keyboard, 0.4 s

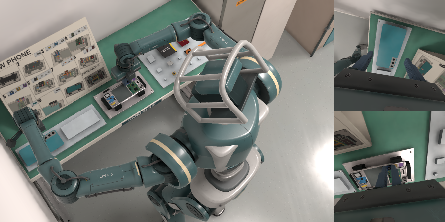R -103 1684 963, 1 100 1, 80 -1 60, 12. L -423 1648 678, 0 100 0, -59 0 80, 88. Base. Camera 1725, 3 90 44, 100 -4 0

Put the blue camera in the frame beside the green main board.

R> z15
